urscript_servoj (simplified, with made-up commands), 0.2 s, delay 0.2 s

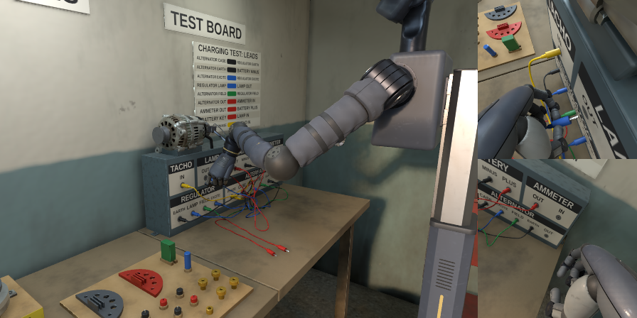R joints 35 99 -59 134 52 -35 62, 397 -331 239, 0 21 -98, 100 0 0, 8, tips 17 30 106, 18 64 108, 6 43 74, -10 40 66, -22 39 60. L joints 42 33 -42 88 28 -94 136, 621 262 157, 41 -37 -83, 4 -91 42, 0, tips 18 -35 106, 22 -57 107, 6 -45 62, -10 -43 55, -23 -42 51. Torso joints 812. Base. Camera -129 1115 496, 59 -78 -21, -80 -60 0
right: servoj([0.6166, 1.7220, -1.0317, 2.3393, 0.9006, -0.6147, 1.0735])
right: rq_move(233)
right: set_thumb([0.017, 0.030, 0.106])
right: set_index([0.018, 0.064, 0.108])
right: set_middle([0.006, 0.043, 0.074])
right: set_ring([-0.010, 0.040, 0.066])
right: set_little([-0.022, 0.039, 0.060])
left: servoj([0.7254, 0.5779, -0.7376, 1.5410, 0.4821, -1.6440, 2.3692])
left: rq_move(254)
left: set_thumb([0.018, -0.035, 0.106])
left: set_index([0.022, -0.057, 0.107])
left: set_middle([0.006, -0.045, 0.062])
left: set_ring([-0.010, -0.043, 0.055])
left: set_little([-0.023, -0.042, 0.051])
set_torso([0.812])
set_base([0.000, 0.000, 0.0000])

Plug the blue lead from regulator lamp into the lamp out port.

right: rq_move(232)
right: set_index([0.017, 0.064, 0.107])
right: set_middle([0.006, 0.043, 0.073])
right: set_little([-0.021, 0.039, 0.059])
left: servoj([0.7382, 0.5597, -0.7352, 1.5045, 0.4790, -1.6588, 2.3801])
left: rq_move(255)
left: set_thumb([0.022, -0.047, 0.100])
left: set_index([0.021, -0.046, 0.100])
left: set_middle([0.006, -0.046, 0.062])
left: set_ring([-0.011, -0.043, 0.055])
left: set_little([-0.022, -0.042, 0.051])
set_base([0.000, 0.000, -0.0001])
